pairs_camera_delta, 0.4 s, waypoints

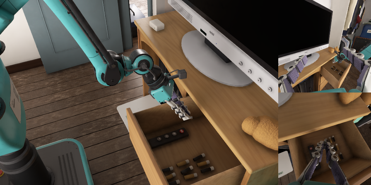R 159 73 935, 60 65 46, -20 68 -70, 9. L -119 -362 934, 90 31 -31, -42 39 -82, 116. Camera 1482, -6 -73 -68

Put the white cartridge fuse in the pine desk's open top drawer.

R: position x=-2 y=+87 z=+72 rotation rx=+4.9 ry=-1.8 rz=+17.4 grip=-8 | L: position x=+0 y=+0 z=+0 rotation rx=+0.0 ry=+0.1 rz=-0.1
